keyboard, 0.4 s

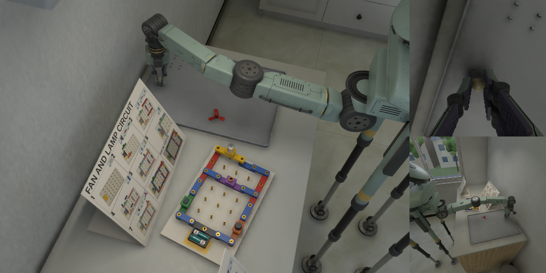R -138 1183 1111, 0 100 0, 99 0 11, 17. Base. Camera 1227, 2 82 58, 100 -3 0

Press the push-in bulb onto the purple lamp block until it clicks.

> r24 x7
